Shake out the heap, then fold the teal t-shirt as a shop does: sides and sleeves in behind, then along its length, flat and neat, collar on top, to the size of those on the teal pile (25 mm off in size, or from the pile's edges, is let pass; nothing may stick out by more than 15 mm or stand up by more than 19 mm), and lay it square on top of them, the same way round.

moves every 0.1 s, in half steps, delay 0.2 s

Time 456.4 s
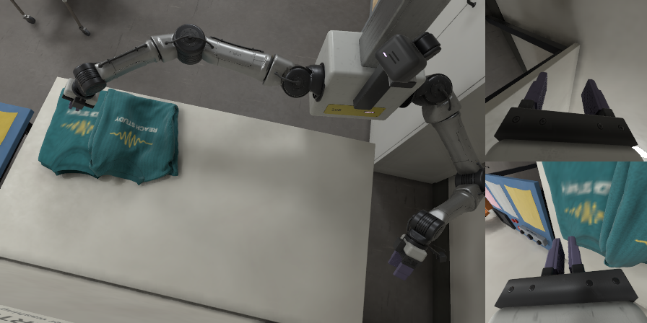C570 R362737387438578494578562494011e463703427 L634760251464557427474418449060e718755326

R532510470506498532540
R525512474506498532540
R517516480506498532540
R510524487505498530540
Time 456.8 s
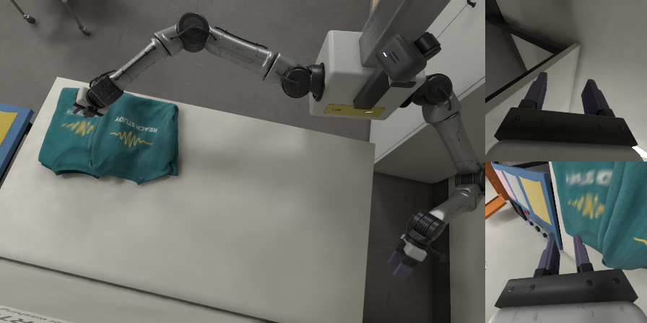C570 R367737382425567496567574497027e467696433 L634760251464557427474418449060e718755326

R502540493503498521540
R500554497502498509536
R497560500
R496558501
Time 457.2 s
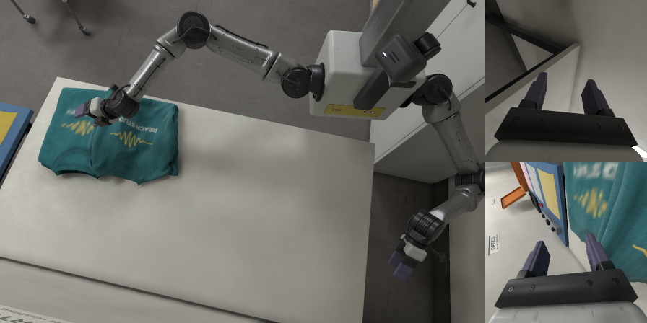C570 R370742378413549497549587501063e467696434 L634760251464557427474418449060e718755326

R496544501
R497528500
R498514501
hold
